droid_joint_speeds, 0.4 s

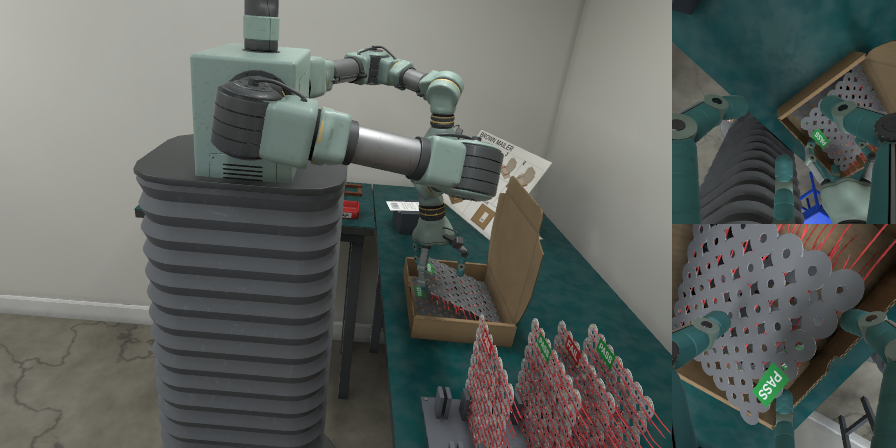R joints 81 -4 -112 92 -136 85 80, 431 99 90, 19 0 -98, -98 2 -19, 101, tips 0 -58 146, 52 30 147, -50 30 147. L joints 96 61 -99 118 -124 101 16, 442 310 250, 7 0 -100, 98 -18 7, 69, tips 0 43 147, 37 -21 147, -37 -21 147. Torso joints 469. Base. Camera 196 -945 661, -1 91 -41, 100 4 7

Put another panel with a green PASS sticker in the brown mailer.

[-0.12, 0.01, 0.02, -0.16, 0.12, -0.08, -0.16, 0.29, 0.000, 0.000, 0.000, 0.000, 0.000, 0.000, 0.000, 0.000, 0.000, 0.00, 0.00, 0.00, 0.00, 0.00, 0.00, 0.00, 0.51, 0.000, 0.000, 0.000, 0.000, 0.000, 0.000, 0.000, 0.000, 0.000, 0.000, 0.000, 0.000, 0.000]
